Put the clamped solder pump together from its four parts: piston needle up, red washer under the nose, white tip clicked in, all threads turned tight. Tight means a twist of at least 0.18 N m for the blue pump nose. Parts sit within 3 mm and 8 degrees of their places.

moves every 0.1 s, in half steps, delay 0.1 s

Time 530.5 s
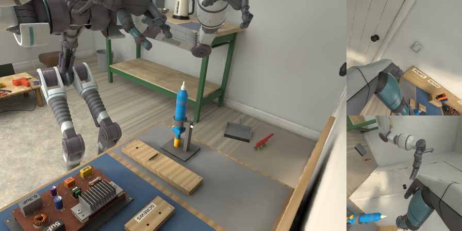C530 R492539421566566465563475574038t521518653i521598655m509554592e334510381 L545522467458540418409474533119t521514652i530370654m506370654e546581596

done
